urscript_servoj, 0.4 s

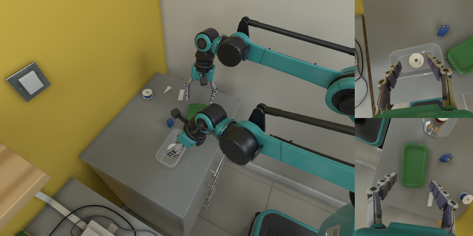R joints 8 53 88 8 91 -110, 739 -244 112, 0 14 -99, 98 21 3, 90. L joints -18 35 112 -10 62 20, 731 -16 86, 48 -1 -88, -1 -100 0, 72. Torso joints 21. Camera 510 305 720, 34 -53 -78, -87 -48 -5
servoj([0.1414, 0.9311, 1.5419, 0.1396, 1.5814, -1.9260]) # right
rq_move(57) # right
servoj([-0.3221, 0.6109, 1.9621, -0.1662, 1.0886, 0.3541]) # left
rq_move(96) # left
set_torso([0.021])

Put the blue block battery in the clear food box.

servoj([0.1712, 1.0004, 1.5484, 0.4017, 1.5709, -1.7146]) # right
rq_move(108) # right
servoj([-0.3091, 0.3647, 2.0192, -0.1585, 1.0803, 0.3402]) # left
rq_move(14) # left
